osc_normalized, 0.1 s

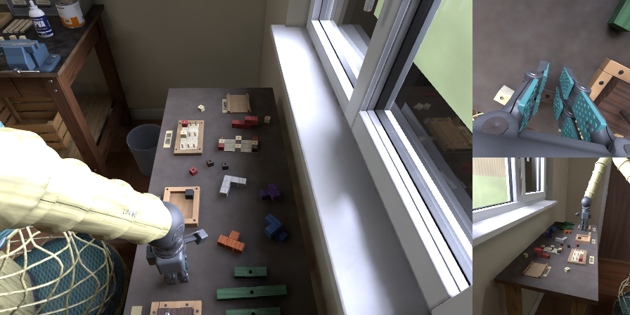R 443 -472 36, 1 0 -100, -37 -93 -1, 19. Base. Camera 400 -803 779, 36 58 -73, 86 -52 1

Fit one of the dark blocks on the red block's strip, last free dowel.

[0.034, 0.067, 0.079, 0.000, 0.000, 0.000, 0.99, 0.000, 0.000, 0.000]
